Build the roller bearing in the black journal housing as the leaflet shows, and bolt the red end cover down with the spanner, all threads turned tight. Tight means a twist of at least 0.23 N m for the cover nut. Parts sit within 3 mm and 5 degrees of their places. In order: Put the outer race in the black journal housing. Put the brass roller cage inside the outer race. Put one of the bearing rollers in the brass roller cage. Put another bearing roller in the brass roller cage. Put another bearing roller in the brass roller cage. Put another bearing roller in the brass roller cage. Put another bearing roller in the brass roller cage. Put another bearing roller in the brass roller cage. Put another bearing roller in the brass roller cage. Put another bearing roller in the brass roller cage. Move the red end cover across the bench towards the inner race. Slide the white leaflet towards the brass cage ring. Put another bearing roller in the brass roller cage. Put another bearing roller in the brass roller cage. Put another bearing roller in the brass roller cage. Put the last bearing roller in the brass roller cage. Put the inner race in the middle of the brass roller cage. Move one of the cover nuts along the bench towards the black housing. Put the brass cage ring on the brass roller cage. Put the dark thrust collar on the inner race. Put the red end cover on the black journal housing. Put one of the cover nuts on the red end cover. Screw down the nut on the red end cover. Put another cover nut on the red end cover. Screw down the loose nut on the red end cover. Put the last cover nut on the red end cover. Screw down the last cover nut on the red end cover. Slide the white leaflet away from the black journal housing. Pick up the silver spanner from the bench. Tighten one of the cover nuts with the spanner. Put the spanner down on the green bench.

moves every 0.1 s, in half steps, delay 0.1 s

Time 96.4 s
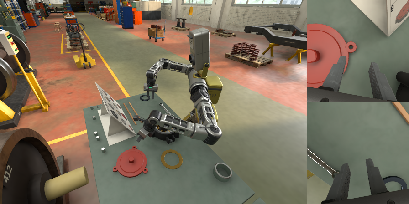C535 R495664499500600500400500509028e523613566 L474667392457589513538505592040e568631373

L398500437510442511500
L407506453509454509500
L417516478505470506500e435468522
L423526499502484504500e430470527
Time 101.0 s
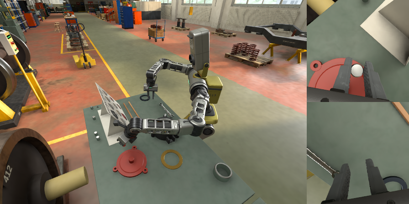C535 R495664499500600500400500509028e523613566 L462662389459585532564501577021e557625375

L617500575501572497500
L617502575501572497500
L618502572501572497500
L617500570501572497500e533524499
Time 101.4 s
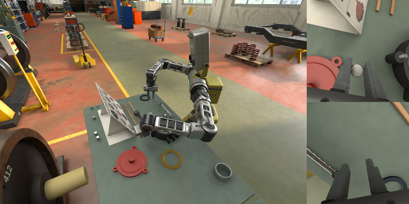C535 R495664499500600500400500509028e523613566 L487662405482586548594501534021e569630373

L616500569501572497500e529524499
L609502563501568497500e524516499
L588506549501554497500e518510500
L562512533501538497500
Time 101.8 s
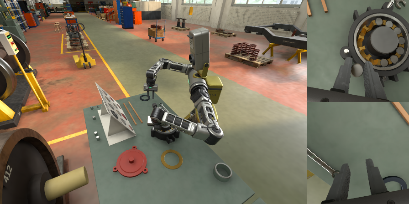C535 R495664499500600500400500509028e523613566 L511662419508586550599501483021e575634373

L531526518502520499500
L513538507502508499500
L504532503
L501518502
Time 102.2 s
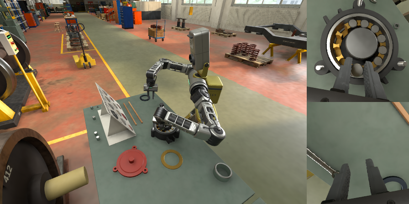C535 R495664499500600500400500509028e523613566 L517668422515586549595501470021e577635373

L500508500
hold
hold
hold
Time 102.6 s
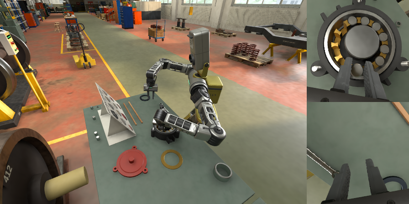C535 R495664499500600500400500509028e523613566 L517670422515586549595501470021e577635373

L500506500499500498500
L500514500
L500522500
L500526500
L500524500
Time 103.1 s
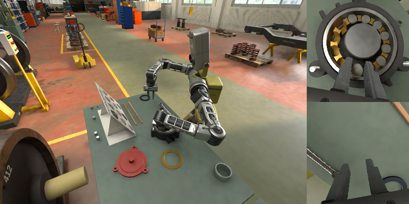C535 R495664499500600500400500509028e523613566 L518674422516586549595500470021e577635373

L500516500
L500508500
hold
hold
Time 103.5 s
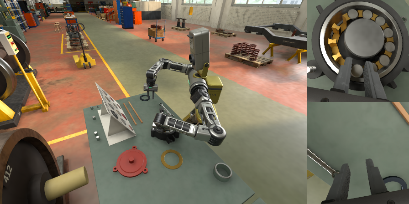C535 R495664499500600500400500509028e523613566 L518677422516586549595500470021e577635373

hold
L500500500500500500507
hold
hold
hold
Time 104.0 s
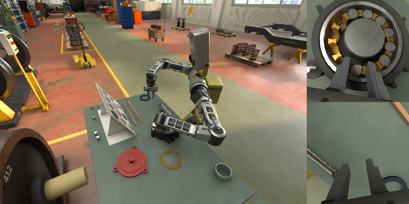C535 R495664499500600500400500509028e523613566 L518677422516586549595500470028e577635373

L500492500
L500482500
L500468500
L497454499
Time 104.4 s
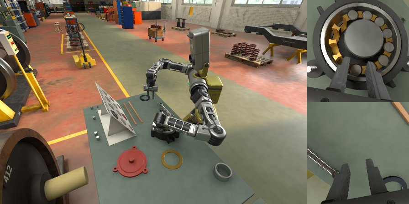C535 R495664499500600500400500509028e523613566 L518674422516586549595500470028e577635373

L488456490496498500500
L472474476491496500500
L449488457485492501528
L424492435476490501500
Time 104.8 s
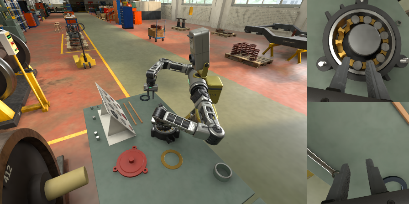C535 R495664499500600500400500509028e523613566 L513666418514588545596499473028e572632373

L409492423470488502500
L401490416467486506500
L401490412468484507500
L401488412468484507500
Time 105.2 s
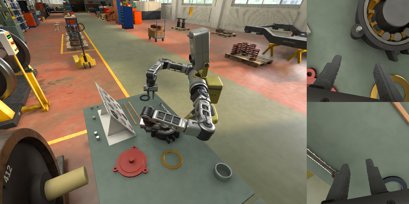C535 R495664499500600500400500509028e523613566 L493664401509596526598496483056e557624376

L403488417468486507500e428460530
L411490422469488509500
L430490437475492508500
L458496461484494504500
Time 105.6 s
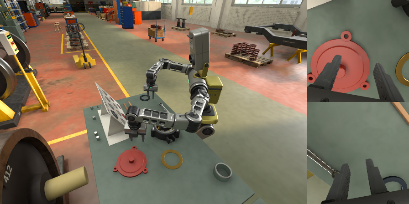C535 R495664499500600500400500509028e523613566 L473662384502600505600498494056e542617382

L478498480
L491500491496500502500
hold
L500500500498500501500
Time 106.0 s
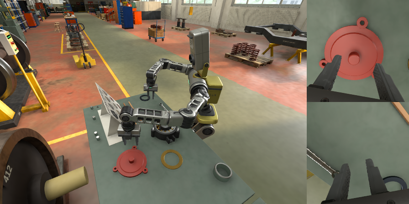C535 R495664499500600500400500509028e523613566 L469661380501600500600499495056e540616384

hold
hold
L499508494
L499520485
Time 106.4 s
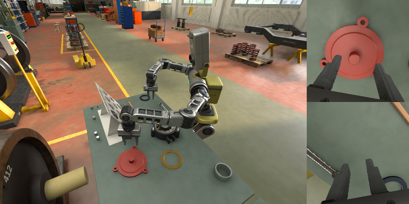C535 R495664499500600500400500509028e523613566 L469661380500600499600500495056e540616384

L498540470
L497556459501502502500
L496568466
L498572479
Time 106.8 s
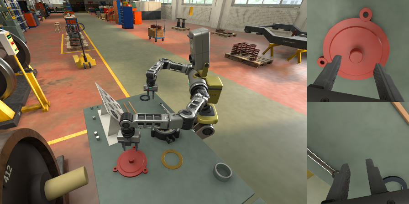C535 R495664499500600500400500509028e523613566 L469671373500600500600500495056e540620383

L499570489
L499562498
L500544500
L500524500
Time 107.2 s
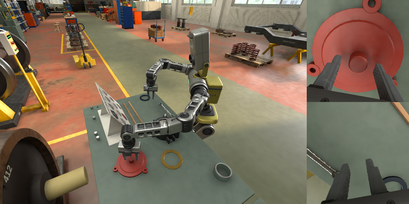C535 R495664499500600500400500509028e523613566 L468686371500600500600500494056e539624383

L500508500
L500502500500500500464
hold
hold
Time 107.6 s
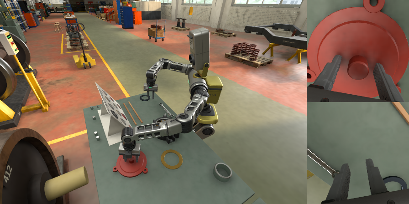C535 R495664499500600500400500509028e523613566 L468688371500600500600500494031e539624383

hold
L500498500
L500488500
L500474500
L501446502
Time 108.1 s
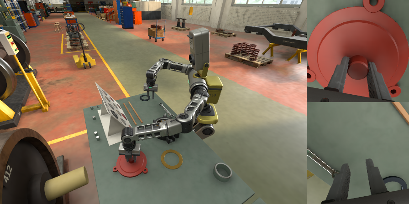C535 R495664499500600500400500509028e523613566 L468687371500600500600500494031e539624383

L504428500500496500500
L518434491500486500500
L536456479500472500500
L562478464501452502500
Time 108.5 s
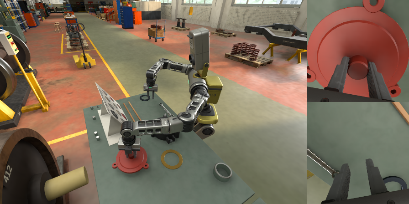C535 R495664499500600500400500509028e523613566 L471674369500600500600500502031e544621381

L584492450500436500500
L596496442500428500500
L598496441500424500500
L601496442500424500500
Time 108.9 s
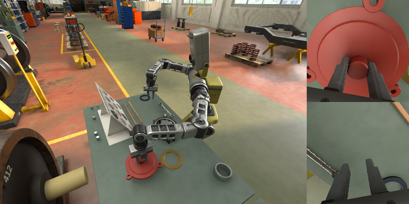C535 R495664499500600500400500509028e523613566 L490673358500600500587501550031e562627374

L601496442500424500500e574542491
L599496443500424500500e568546497
L597496444502424499500e564540503
L600496440502424499500e564514503
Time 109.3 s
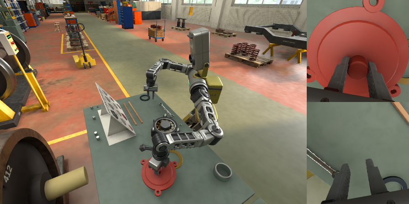C535 R495664499500600500400500509028e523613566 L512673345500600500544500590031e578637373

L600496440500424500500e567494504
L601496442500424500500e565480505
L595496445500428500500e559466506
L583498451499438498500
